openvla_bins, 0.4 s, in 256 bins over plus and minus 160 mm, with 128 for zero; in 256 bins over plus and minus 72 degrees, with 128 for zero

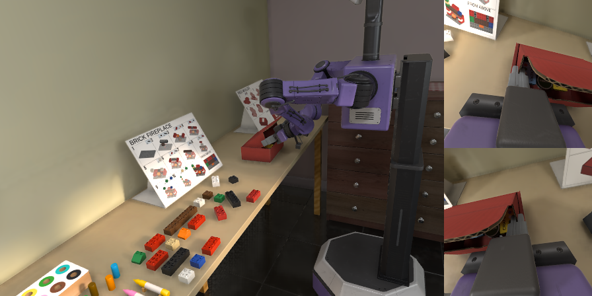R 297 -101 1658, -74 38 56, 45 -34 82, 2. L 207 -27 1488, -74 38 55, 41 -39 82, 2. Base. Camera 624, -10 -93 -36

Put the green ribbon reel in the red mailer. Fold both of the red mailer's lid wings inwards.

128 128 128 128 128 129 72 128 128 128 128 128 128 0 128 128 128
